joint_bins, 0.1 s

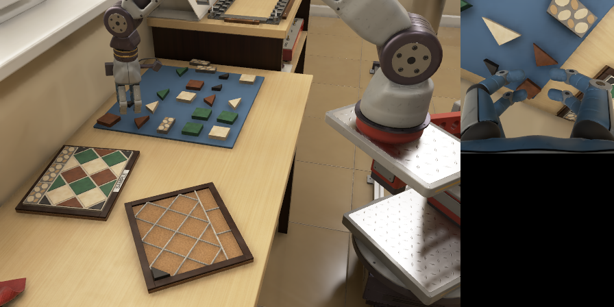R joints 38 49 82 0 43 -117, 844 -421 58, 7 -6 -100, 18 98 -5, 34, tips 18 -25 131, 18 25 131, -18 25 130, -18 -25 130. Torso joints 317. Base. Camera 1085 645 670, -37 -72 -59, -89 46 0

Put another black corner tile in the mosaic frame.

133 133 120 127 130 117 68 128 128 128 128 128 128 128 128 128 128 128 128 128 128 128 128
